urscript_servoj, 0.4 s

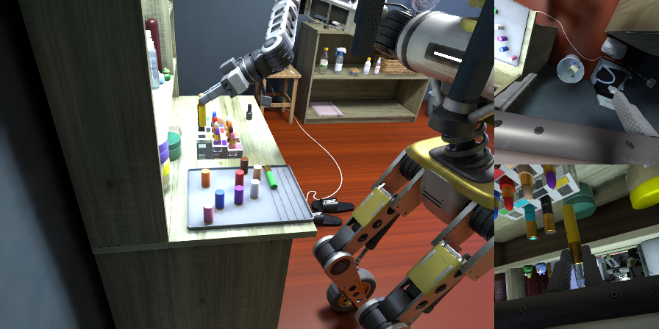R joints 114 58 -127 124 -145 76 -75, 511 -310 173, 73 -35 -58, 43 90 0, 17. L joints 134 37 -107 72 -60 110 -144, 459 241 407, 0 0 -100, 0 100 0, 110. Torso joints 332. Base. Camera 680 458 469, -30 -79 -53, -94 33 5
servoj([1.9890, 1.0055, -2.2173, 2.1612, -2.5349, 1.3295, -1.3007]) # right
rq_move(216) # right
servoj([2.3369, 0.6392, -1.8617, 1.2652, -1.0413, 1.9255, -2.5097]) # left
rq_move(0) # left
set_torso([0.332])
set_base([0.000, 0.000, 0.0000])

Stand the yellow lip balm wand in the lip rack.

servoj([1.8857, 1.0072, -2.1983, 2.1428, -2.6288, 1.3192, -1.2652]) # right
rq_move(232) # right
servoj([2.3376, 0.6382, -1.8615, 1.2638, -1.0411, 1.9267, -2.5102]) # left
